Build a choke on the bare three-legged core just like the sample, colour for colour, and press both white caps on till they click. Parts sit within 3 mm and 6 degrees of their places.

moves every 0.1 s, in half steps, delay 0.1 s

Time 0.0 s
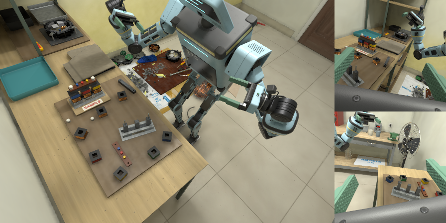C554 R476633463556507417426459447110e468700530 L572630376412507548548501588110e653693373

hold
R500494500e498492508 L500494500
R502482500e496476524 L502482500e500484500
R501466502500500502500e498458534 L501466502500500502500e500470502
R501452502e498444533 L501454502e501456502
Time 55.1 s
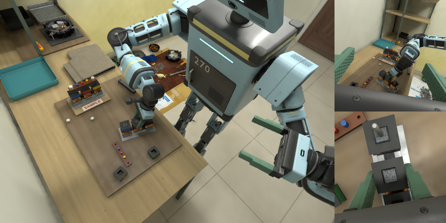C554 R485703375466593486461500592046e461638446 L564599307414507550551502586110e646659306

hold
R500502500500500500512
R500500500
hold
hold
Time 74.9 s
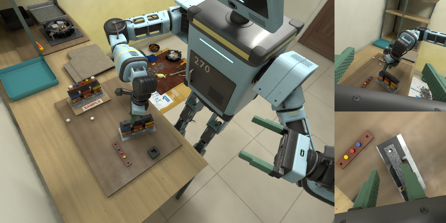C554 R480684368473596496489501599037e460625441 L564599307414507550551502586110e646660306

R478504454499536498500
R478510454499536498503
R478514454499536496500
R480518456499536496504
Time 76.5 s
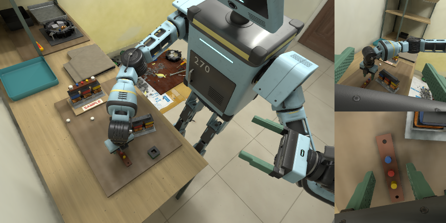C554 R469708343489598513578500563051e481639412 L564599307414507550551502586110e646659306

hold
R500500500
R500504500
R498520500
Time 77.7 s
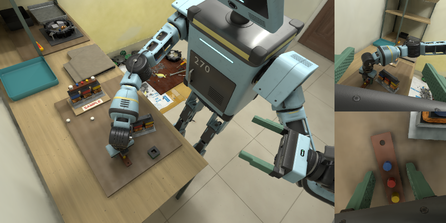C554 R468718343489598514578500563051e486643409 L564599307414507550551502586110e646659306

R500502500500500500500
hold
hold
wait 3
R500488500500496500500
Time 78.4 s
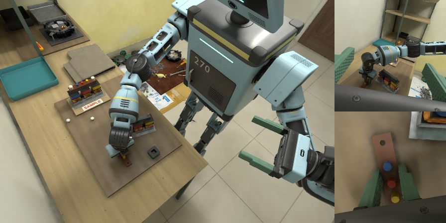C554 R468718343489598514577500563027e486643409 L564600307414507550551502586110e646660306

R500472500500490500500
R500460502498480500500
R502458507498472500500
R505458512500466500500
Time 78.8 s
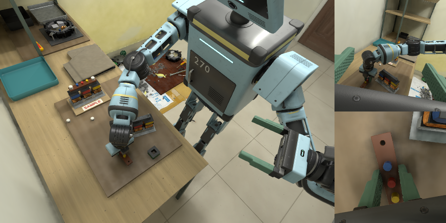C554 R468713343488598512572500569027e483641411 L564599307414507550551502586110e646659306

R507458512502464500500
R508460516500466500500
R510462519500466498500
R511464523500464498500
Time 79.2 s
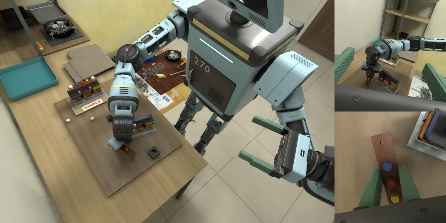C554 R470705346485598509552501585027e475637417 L564599307414507550551502586110e646659306

R515466524500464500500
R514468526500466500500
R516468527500464500500
R518472529500464500500
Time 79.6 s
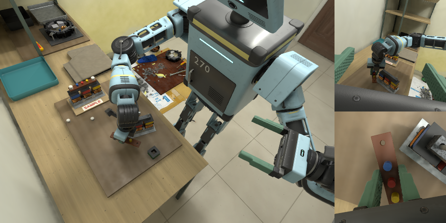C554 R472697351483598504528501596027e469633425 L564599307414507550551502586110e646660306

R518474529500466500500
R515474530502466500500e480478530
R517474531502464500500e480476530
R519474531500464500500
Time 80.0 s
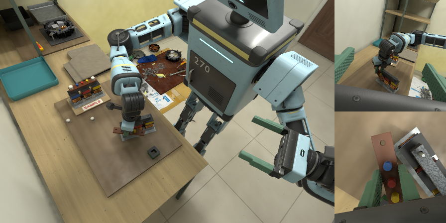C554 R476691358482598500501500600027e464629432 L564599307414507550551502586110e646660306

R519476531500466498500
R518478529500466498500
R518484529500468500500
R515494524500474500500
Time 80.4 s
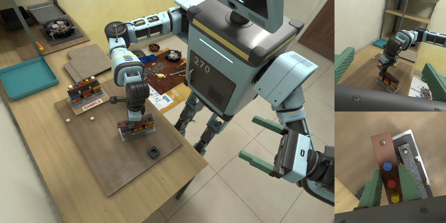C554 R480686364483598495475500597027e461626439 L564599307414507550551502586110e646660306

R510504517500482500500
R504510507500490500500
R501512502
R500508500
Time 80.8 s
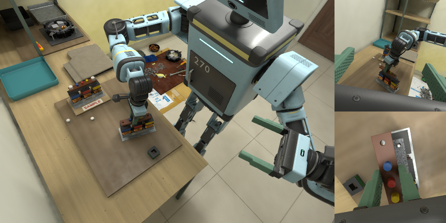C554 R482686368484598493461500592027e459626443 L564599307414507550551502586110e646660306

hold
hold
hold
R501500504
R500500508
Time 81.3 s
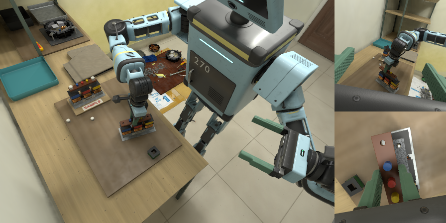C554 R482687368484598493461500592027e459626443 L564599307414507550551502586110e646660306

R501502513
R501502513
R501500513
R502500511
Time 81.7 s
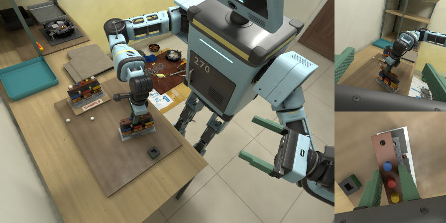C554 R483687371484598493461500592027e459627445 L564599307414507550551502586110e646660306

R502502511
R501502513
R499500512
R500502510
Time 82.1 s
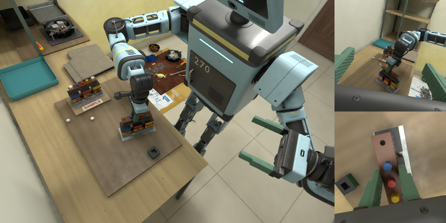C554 R483687373484598493461500592027e458627447 L564599307414507550551502586110e646660306

R501504504
R500508500
R500510500
R500510500
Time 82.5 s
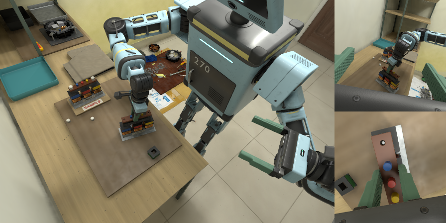C554 R483689374484598493461500592027e458627448 L564599307414507550551502586110e646660306

R500510500
R500512500
R500512500
R500510500
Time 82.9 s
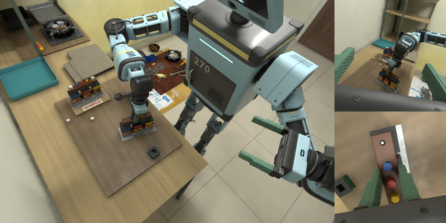C554 R483691374484598493461500592027e458628448 L564599307414507550551502586110e646660306

R500510500
R500512500
R500510500
hold
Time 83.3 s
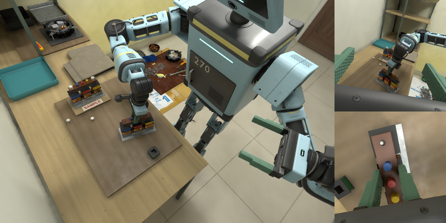C554 R483693374484598493461500592027e459630448 L564599307414507550551502586110e646660306

hold
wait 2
R500504500500500500513
R500500500
hold
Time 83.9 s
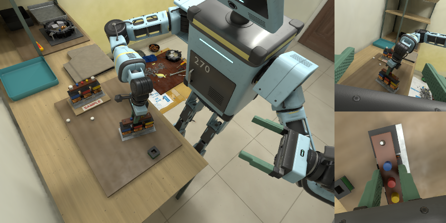C554 R483693374484598493461500592029e459630448 L564600307414507550551501586110e646660306

hold
hold
hold
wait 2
R498478500
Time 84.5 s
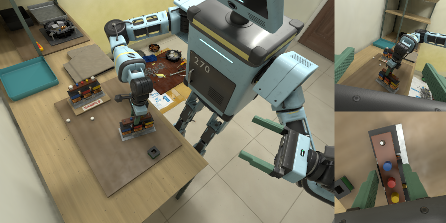C554 R483693374484598493461500592040e459630448 L564599307414507550551502586110e646660306

R490458500500500502500
R462450503499500504500
R432460508499498504500e488466532
R409478511497498505500
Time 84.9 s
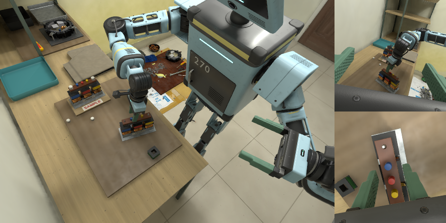C554 R479686374482598492461500592040e458626449 L564599307414507550551502586110e646659306

R401500511497498505500
R397514510499498506500
R399520509499498506500
R399524509497498505500
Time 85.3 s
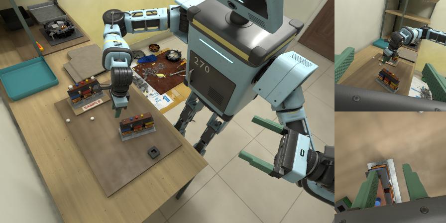C554 R458684376479597491459500591040e456623457 L564599307414507550551502586110e646660306

R399526510496498507500
R399526510496498507500
R401526511496498507500
R399526510496498507500
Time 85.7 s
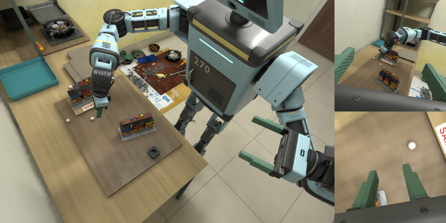C554 R437690378475596488458500591040e456625461 L564599307414507550551502586110e646660306

R399526510497498505500
R401530509497498505500
R404534508496498507500
R410540507496498507500
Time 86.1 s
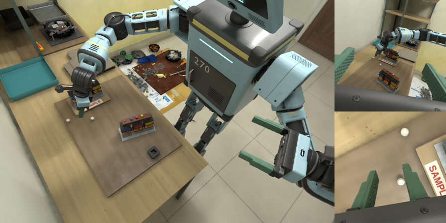C554 R415696380472595486456500590040e456628460 L564599307414507550551502586110e646660306

R418544507498498508500
R442546502
R469544501497500503500
R490526500
